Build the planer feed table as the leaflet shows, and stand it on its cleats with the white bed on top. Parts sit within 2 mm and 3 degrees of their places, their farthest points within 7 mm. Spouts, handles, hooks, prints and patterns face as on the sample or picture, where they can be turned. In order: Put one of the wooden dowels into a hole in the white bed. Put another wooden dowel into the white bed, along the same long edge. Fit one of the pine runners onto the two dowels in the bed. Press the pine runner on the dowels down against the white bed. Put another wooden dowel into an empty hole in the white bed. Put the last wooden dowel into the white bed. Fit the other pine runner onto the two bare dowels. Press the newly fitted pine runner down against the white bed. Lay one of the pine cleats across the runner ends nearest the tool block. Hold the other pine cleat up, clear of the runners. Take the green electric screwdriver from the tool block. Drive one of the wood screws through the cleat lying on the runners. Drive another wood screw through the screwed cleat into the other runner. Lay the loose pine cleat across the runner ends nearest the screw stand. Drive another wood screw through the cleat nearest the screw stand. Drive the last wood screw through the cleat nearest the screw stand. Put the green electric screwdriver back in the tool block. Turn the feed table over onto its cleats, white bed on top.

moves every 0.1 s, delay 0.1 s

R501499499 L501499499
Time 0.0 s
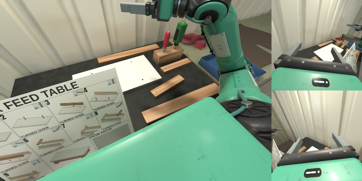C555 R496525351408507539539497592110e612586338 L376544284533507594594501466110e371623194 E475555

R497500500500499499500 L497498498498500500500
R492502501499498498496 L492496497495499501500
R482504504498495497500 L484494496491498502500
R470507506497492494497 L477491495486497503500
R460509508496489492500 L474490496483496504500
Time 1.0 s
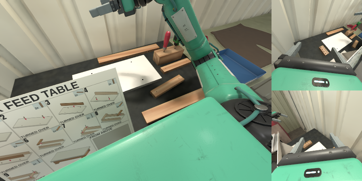C555 R465533357405531508510503599092e584583354 L360539287522548585597497477110e352587182 E475555

R457514504493489490494 L505518521486496505500e496414470
R459515503493490490500 L502520509488497504500e509405463
R459516500492490490493 L500518500490498503500e516413472
R458518496491491489500 L501513499492499502500e511445489
R457523493491493488491 L501507499495500501500e505474499
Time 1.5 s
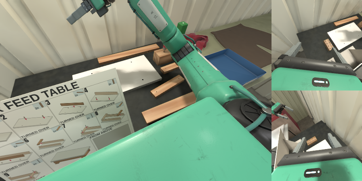C555 R441541359414548484491518598079e559578359 L360549294512569572599500483110e353542167 E475555

R459527489492495489500
R463529484492496489490
R467530480493498490500 L503498499
R470532477495500491491
R472535476497502491500
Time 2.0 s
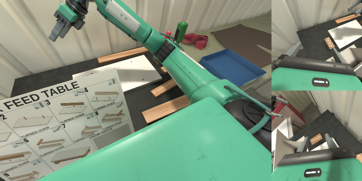C555 R419557351428562469489534593051e537576358 L361550294512571570599500483110e354536166 E475555

R475535475500503493495
R477537475503504495500
R478538476506505496500
R478539477509506497500
R478539480512506499500
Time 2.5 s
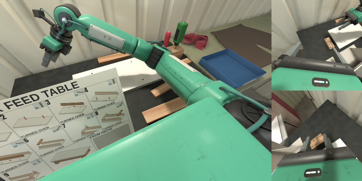C555 R405578338433571477499531595046e526580354 L361550294512571570599500483110e354536166 E475555

R476538483515505500500e481510490
R477535486516504500500e480510489
R480530488514504501500
R485523492512503501500
R491513496508502501500
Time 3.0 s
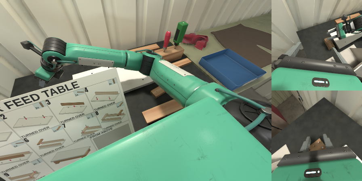C555 R393597330432574501508506600046e518585349 L361550294512571570599500483110e355536166 E475555

R496505498504501501500
R500502499
hold
hold
hold
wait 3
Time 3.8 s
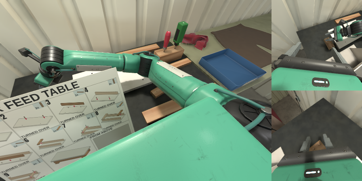C555 R390600329432573506509500600046e515586348 L361550294512571570599500483110e355536166 E475555

hold
hold
R502498499 L503498498
L503498497
hold
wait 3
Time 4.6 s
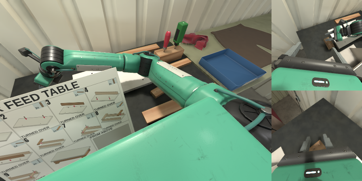C555 R391600329432573506509500600046e515586348 L361549294512571570599500483110e354536166 E475555

hold
R504502500500500500489
R506506500500501500474
R508511500
R509514499501500501500
R507516499
R504516500
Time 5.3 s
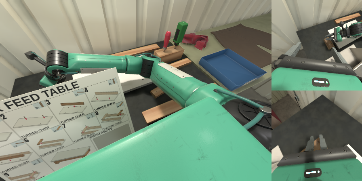C555 R393605329431572507510500599020e518589348 L361549294512571570599500483110e355536166 E475555

R502511500
R501505500500500500497
R501502499500500500497
R501500499
hold
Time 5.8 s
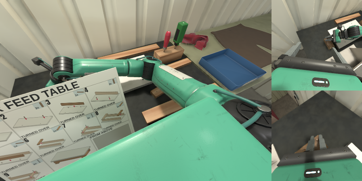C555 R394610329431572507510499599017e520592348 L361549294512571570599500483110e354536166 E475555

R501498500500500500483
hold
hold
hold
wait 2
R501494499
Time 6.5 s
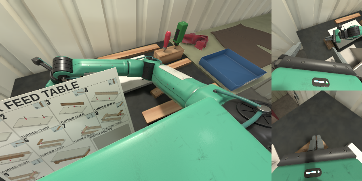C555 R394610329431572507510499600006e520592348 L361549294512571570599500483110e354536166 E475555

R502487499
R503478500
R505473503499500499500
R513478507
R522487513
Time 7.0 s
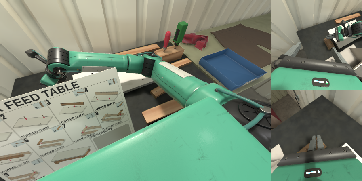C555 R395601330432573507510500600006e519588349 L361549294512571570599500483110e355536166 E475555

R532495519
R539501523
R543504526
R544504527
R543503526
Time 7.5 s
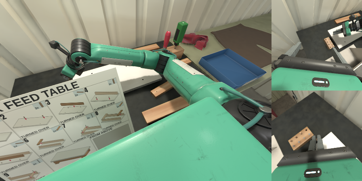C555 R414600342432573507510500599006e537588354 L361549294512571570599500483110e354536166 E475555

R543503526
R543504527
R542504526
R537503522
R529502517
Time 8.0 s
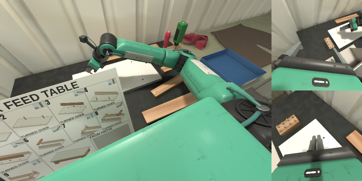C555 R436603357432573507510500600006e561589356 L361549294512571570599500483110e354537166 E475555

R519501511
R510500506
R504500502
hold
hold
R502499500
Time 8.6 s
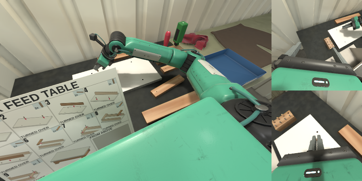C555 R443603361432573507510500600006e570588355 L361549294512571570599500483110e354537166 E475555

hold
hold
R501499499
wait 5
R497500500
R492500501
R485501502
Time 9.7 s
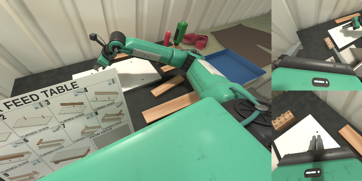C555 R443603361432573507510500600006e570589355 L361549294512571570599500483110e354537166 E475555

R479503502500500501500
R480503502
R485503502
R491505501
R496508500
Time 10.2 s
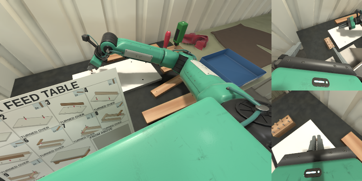C555 R433605363432573506510500600006e561590356 L361549294512571570599499483110e354537166 E475555

R499507499
R500505500
R501502500
hold
hold
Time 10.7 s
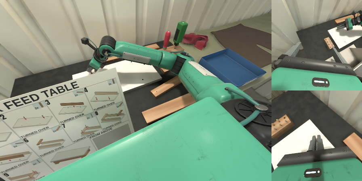C555 R431609363432573507510500600006e560591355 L361549294512571570599500483110e354537166 E475555

R502502499
R502504499
R501506499
R501506500
hold
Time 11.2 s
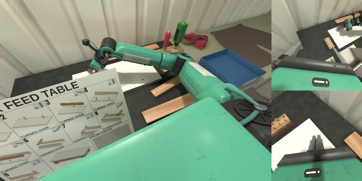C555 R431610363431572507510500600006e560592355 L361549294512571570599500483110e354537166 E475555

hold
hold
R501504499
R501506499
R500507499
R500509499e500500500
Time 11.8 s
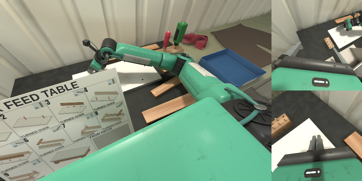C555 R431611363431572507510500600006e560593355 L361549294512571570599500483110e354537166 E475555

R501510499
R501512499
R501514499
R501514499
R500516499
